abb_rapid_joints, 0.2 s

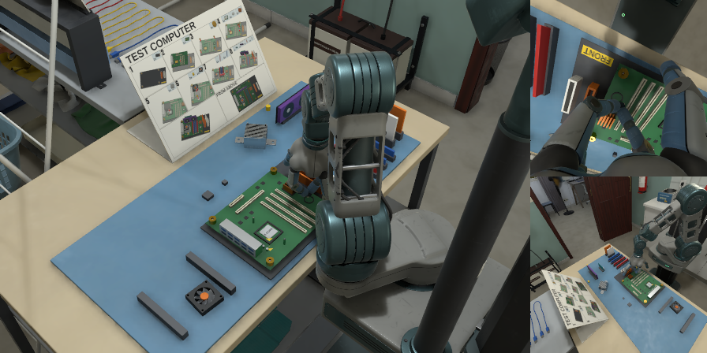R joints -63 105 10 132 -2 35 -110, 367 -41 75, 6 -1 -100, 35 94 1, 0, tips 0 -9 158, 97 0 156, 0 10 158, -98 0 155. Torso joints 576. Base. Camera -167 724 1070, 46 -52 -72, -75 -66 1
MoveAbsJ [-63.2,104.5,9.8,132.3,-2.1,34.7,-109.6], vmax, fine, tool0;
g_MoveTo 0.1;
Set_thumb [0.0,-9.2,157.8];
Set_index [97.0,0.0,155.6];
Set_middle [0.0,10.0,157.8];
Set_ring [-97.5,0.0,155.3];
Set_torso [575.8];
Set_base [0.0,0.0,0.0];

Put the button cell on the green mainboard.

MoveAbsJ [-62.5,104.9,12.4,132.5,-2.2,31.5,-113.0], vmax, fine, tool0;
g_MoveTo 0.0;
Set_thumb [0.0,-0.3,153.1];
Set_index [97.6,0.0,155.5];
Set_middle [0.0,-3.1,150.2];
Set_ring [-97.6,0.0,155.2];
